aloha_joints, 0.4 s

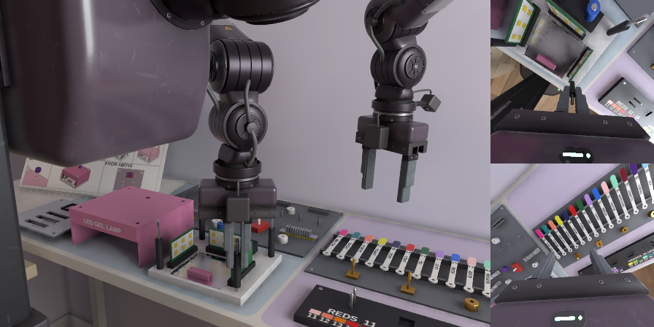R joints 114 45 -127 105 -66 11 -9, 475 -238 142, 0 1 -100, -41 -91 -1, 67. L joints 97 -14 -115 110 -62 -2 67, 239 -89 67, -1 0 -100, 59 -81 0, 10. Torso joints 740. Base. Camera -236 -415 375, 81 53 -27, 55 -83 1
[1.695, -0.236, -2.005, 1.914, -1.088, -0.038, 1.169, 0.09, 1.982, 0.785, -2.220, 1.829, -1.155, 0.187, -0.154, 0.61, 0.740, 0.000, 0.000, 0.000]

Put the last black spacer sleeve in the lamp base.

[1.676, -0.241, -2.029, 1.898, -1.074, -0.054, 1.157, 0.19, 1.982, 0.785, -2.220, 1.828, -1.155, 0.187, -0.155, 0.61, 0.740, 0.000, 0.000, 0.000]
